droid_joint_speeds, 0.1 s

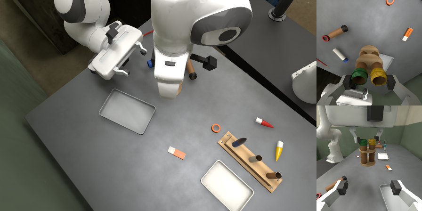R joints 1 34 4 101 81 96 45, 639 -100 1019, -26 96 0, 96 26 0, 80. L joints 12 14 21 99 -6 68 -14, 597 36 1082, 0 0 -100, 75 66 0, 62. Camera 797 242 1591, -19 -29 -94, -77 64 -4

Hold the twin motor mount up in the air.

[0.00, 0.00, 0.00, 0.00, 0.00, 0.00, 0.00, 0.00, 0.11, 0.36, 0.13, -0.58, -0.18, 0.23, -0.73, 0.28]
